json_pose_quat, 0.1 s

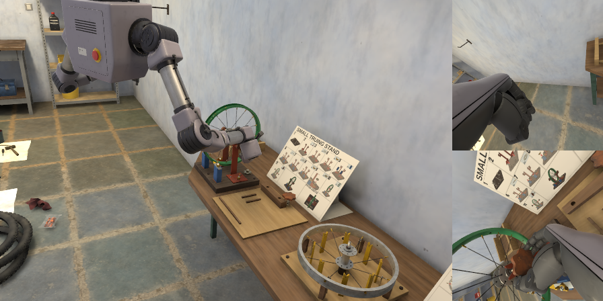R 444 -324 222, 44 90 0, 56 -27 -79, 54, tips 15 11 124, 23 80 125, 5 80 126, -12 43 56, -28 40 51. L 440 420 362, 0 0 -100, -93 -37 0, 0, tips 21 -44 81, 20 -47 125, 5 -44 74, -11 -40 66, -27 -38 60. Base. Camera -773 -1124 871, 73 54 -42, 61 -79 6
{"right": {"position": [0.444, -0.324, 0.222], "rotation": [0.600, -0.702, -0.074, -0.376], "gripper": 0.054, "thumb": [0.015, 0.011, 0.124], "index": [0.023, 0.080, 0.125], "middle": [0.005, 0.080, 0.126], "ring": [-0.012, 0.043, 0.056], "little": [-0.028, 0.040, 0.051]}, "left": {"position": [0.440, 0.420, 0.362], "rotation": [0.001, -0.828, 0.560, -0.002], "gripper": 0.000, "thumb": [0.021, -0.044, 0.081], "index": [0.020, -0.047, 0.125], "middle": [0.005, -0.044, 0.074], "ring": [-0.011, -0.040, 0.066], "little": [-0.027, -0.038, 0.060]}, "base": [0.000, 0.000, 0.000]}

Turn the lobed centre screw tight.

{"right": {"position": [0.436, -0.338, 0.222], "rotation": [0.600, -0.702, -0.076, -0.377], "thumb": [0.011, 0.011, 0.124], "index": [0.023, 0.079, 0.125], "middle": [0.005, 0.080, 0.125], "little": [-0.028, 0.041, 0.051]}, "left": {"index": [0.020, -0.048, 0.125], "middle": [0.005, -0.043, 0.075], "little": [-0.027, -0.037, 0.060]}}
